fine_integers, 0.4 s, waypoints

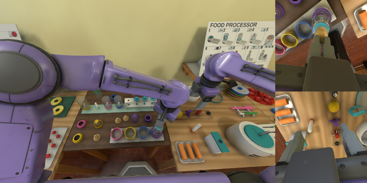R 402 -304 262, 0 0 -100, 100 1 0, 76. L 330 -130 207, 0 0 -100, -70 -72 0, 8. Base. Camera 130 -3 640, 68 -2 -74, -4 -100 0
40243,-30379,26179,-22097,-22328,44,7647,32977,-12973,20713,-29090,11827,12,824,0,0,0

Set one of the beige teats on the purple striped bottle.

40222,-30410,26172,-22096,-22326,36,7647,32861,-12942,18478,-29099,11848,3,700,-1,0,1
